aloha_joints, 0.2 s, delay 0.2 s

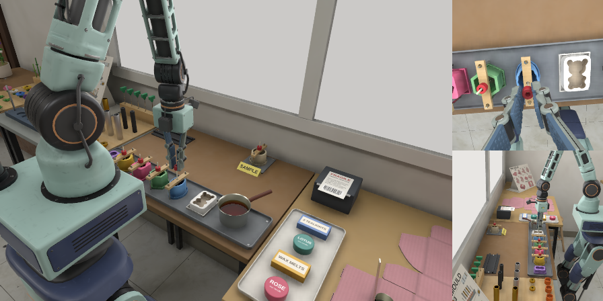R joints 13 22 20 141 -22 20 15, 333 27 121, 0 0 -100, 18 -98 0, 15. Torso joints 421. Base. Camera -229 -519 634, 72 47 -52, 56 -83 3
[0.233, 0.380, 0.348, 2.452, -0.381, 0.354, 0.269, 0.11, 0.421, 0.000, 0.000, 0.000]

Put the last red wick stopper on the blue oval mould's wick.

[0.222, 0.391, 0.337, 2.452, -0.390, 0.344, 0.279, 0.07, 0.421, 0.000, 0.000, 0.000]
